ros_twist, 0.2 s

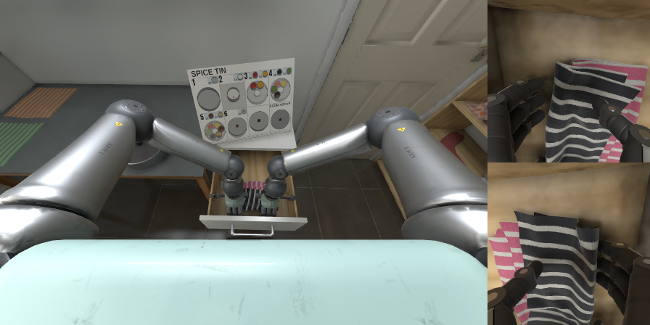R 362 -107 632, 8 0 -100, -100 2 -8, 64, tips 0 -41 145, 23 40 147, 0 40 146, -23 40 147. L 363 37 632, 5 0 -100, 100 -3 5, 59, tips 0 39 145, 23 -37 147, 0 -37 147, -23 -37 146. Base. Head 0 58. Camera 124 -1 1372, 53 0 -85, 0 -100 0

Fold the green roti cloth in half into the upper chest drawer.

right_twist: {linear: {x: 0.002, y: -0.003, z: 0.005}, angular: {x: 0.00, y: 0.12, z: 0.00}}
right_gripper: {position: 0.083}
right_thumb: {thumb_x: 0.000, thumb_y: -0.030, thumb_z: 0.000}
right_index: {index_x: 0.000, index_y: 0.034, index_z: 0.000}
right_middle: {middle_x: 0.000, middle_y: 0.034, middle_z: 0.000}
right_ring: {ring_x: 0.000, ring_y: 0.034, ring_z: 0.000}
left_twist: {linear: {x: 0.006, y: -0.003, z: 0.001}, angular: {x: 0.00, y: 0.08, z: 0.00}}
left_gripper: {position: 0.060}
left_thumb: {thumb_x: 0.000, thumb_y: 0.000, thumb_z: 0.000}
left_index: {index_x: 0.000, index_y: 0.000, index_z: 0.000}
left_middle: {middle_x: 0.000, middle_y: 0.000, middle_z: 0.000}
left_ring: {ring_x: 0.000, ring_y: 0.000, ring_z: 0.000}
cmd_vel: {linear: {x: 0.000, y: 0.000}, angular: {z: 0.00}}
head: {pan: 0.00, tilt: 0.00}
